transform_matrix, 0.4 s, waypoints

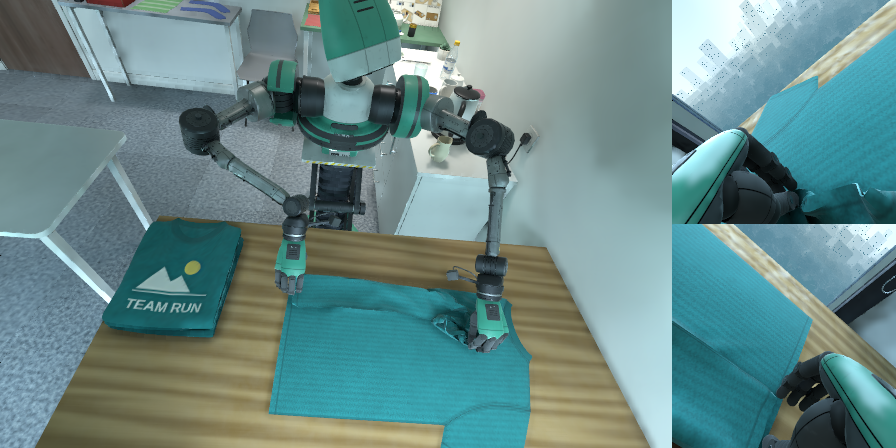R 566 -107 70, -1 -1 -100, 100 0 -1, 39, tips 15 20 124, 21 74 125, 4 74 125, -12 75 122, -27 77 109. L 700 381 33, 21 1 -98, -98 0 -21, 0, tips 15 -39 125, 20 -55 127, 4 -53 126, -13 -49 121, -28 -51 109. Base. Camera 992 -67 829, -64 6 -76, -2 99 10
right matrix: 0.000 1.000 -0.013 0.566 1.000 0.000 -0.005 -0.107 -0.005 -0.013 -1.000 0.070; gripper: 0.039; thumb: 0.015 0.020 0.124; index: 0.021 0.074 0.125; middle: 0.004 0.074 0.125; ring: -0.012 0.075 0.122; little: -0.027 0.077 0.109
left matrix: 0.000 -0.978 0.207 0.700 -1.000 0.002 0.010 0.381 -0.010 -0.207 -0.978 0.033; gripper: 0.000; thumb: 0.015 -0.039 0.125; index: 0.020 -0.055 0.127; middle: 0.004 -0.053 0.126; ring: -0.013 -0.049 0.121; little: -0.028 -0.051 0.109
base: 0.000 0.000 0.000

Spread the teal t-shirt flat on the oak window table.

right gripper: 0.040; index: 0.021 0.075 0.125; little: -0.028 0.077 0.109
left matrix: 0.000 -0.978 0.207 0.701 -1.000 0.002 0.010 0.381 -0.011 -0.207 -0.978 0.033; gripper: 0.010; thumb: 0.015 -0.034 0.125; index: 0.021 -0.059 0.126; middle: 0.004 -0.059 0.125; ring: -0.013 -0.059 0.121; little: -0.027 -0.061 0.109
